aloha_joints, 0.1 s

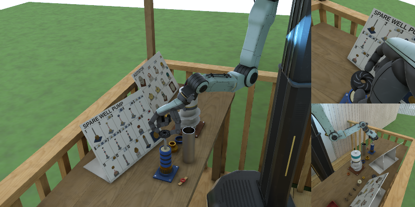R joints -43 9 100 -19 -71 62, 539 379 226, 7 38 -92, 98 -20 0, 28, tips 22 24 129, 22 89 131, 8 54 76, -14 51 68. Torso joints 840. Base. Camera 474 1443 994, 8 -86 -50, -100 -7 -4
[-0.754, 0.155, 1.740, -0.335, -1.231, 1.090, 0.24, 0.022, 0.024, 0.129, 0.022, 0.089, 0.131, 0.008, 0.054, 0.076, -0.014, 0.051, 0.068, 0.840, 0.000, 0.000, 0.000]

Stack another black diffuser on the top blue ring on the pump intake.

[-0.753, 0.149, 1.728, -0.336, -1.210, 1.096, 0.11, 0.022, 0.032, 0.126, 0.023, 0.080, 0.128, 0.008, 0.054, 0.076, -0.013, 0.051, 0.068, 0.840, 0.000, 0.000, 0.000]
